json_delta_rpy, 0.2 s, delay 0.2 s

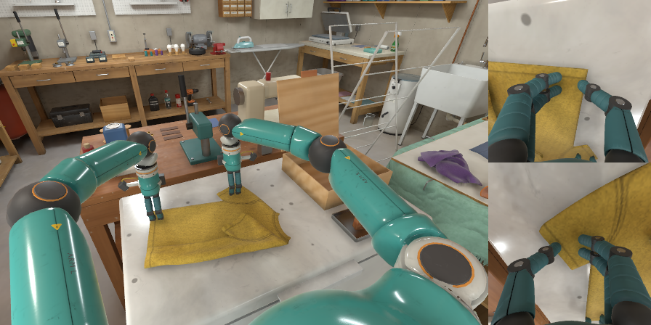R 665 -125 873, 0 0 -100, -98 19 0, 26, tips 0 -22 146, 12 21 147, -12 21 147. L 650 134 871, 0 0 -100, 98 -17 0, 24, tips 0 21 145, 12 -20 146, -12 -20 147. Base. Camera -8 133 1424, 77 -35 -53, -41 -91 0

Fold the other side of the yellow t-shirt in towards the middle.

{"right": {"position": {"x": 0.1, "y": 0.0, "z": -0.8}, "grip": 0.21}, "left": {"position": {"x": -0.1, "y": 0.1, "z": -0.8}}}
